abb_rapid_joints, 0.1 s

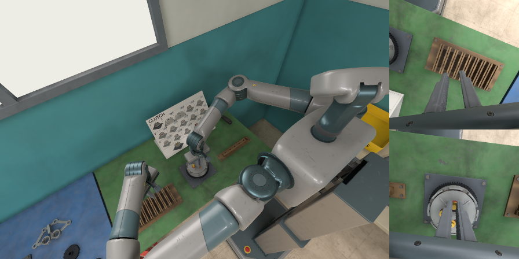R joints 86 -19 -108 88 87 -73 110, 403 246 107, 0 0 -100, 4 100 0, 9. L joints 93 94 -101 125 -95 83 -120, 379 527 198, 1 0 -100, -48 88 0, 25. Torso joints 811. Base. Camera -1 473 1065, 53 -30 -80, -57 -82 -8
T_ROB_R: MoveAbsJ [86.1,-18.6,-108.3,87.6,86.9,-72.7,109.6], vmax, fine, tool0;
T_ROB_R: g_MoveTo 8.8;
T_ROB_L: MoveAbsJ [92.5,94.0,-100.5,125.2,-95.3,83.3,-119.6], vmax, fine, tool0;
T_ROB_L: g_MoveTo 24.8;
Set_torso [810.8];
Set_base [0.0,0.0,0.0];

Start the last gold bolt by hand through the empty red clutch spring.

T_ROB_R: MoveAbsJ [84.9,-18.3,-107.6,87.1,85.8,-73.6,146.4], vmax, fine, tool0;
T_ROB_R: g_MoveTo 0.0;
T_ROB_L: MoveAbsJ [92.2,93.9,-100.9,125.1,-95.6,82.7,-119.5], vmax, fine, tool0;
Set_torso [814.3];
Set_base [0.1,0.0,0.0];
